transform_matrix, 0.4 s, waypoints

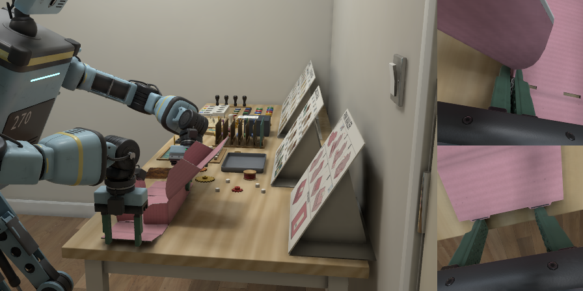R 446 -253 23, 0 2 -100, 100 -2 0, 60. L 519 99 39, 0 -64 -76, -100 0 0, 3. Base. Camera 830 -1365 533, -14 96 -24, 99 15 0
right matrix: 0.016 1.000 0.000 0.446 1.000 -0.016 0.020 -0.253 0.020 0.000 -1.000 0.023; gripper: 0.060
left matrix: -0.002 -1.000 0.002 0.519 -0.764 0.001 -0.645 0.099 0.645 -0.003 -0.764 0.039; gripper: 0.003
base: 0.000 0.000 0.000

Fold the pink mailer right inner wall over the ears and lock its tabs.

right matrix: 0.289 0.957 -0.002 0.443 0.907 -0.273 0.319 -0.236 0.305 -0.094 -0.948 0.042; gripper: 0.064
left matrix: -0.002 -1.000 0.000 0.517 -0.762 0.002 -0.648 0.095 0.648 -0.001 -0.762 0.039; gripper: 0.000
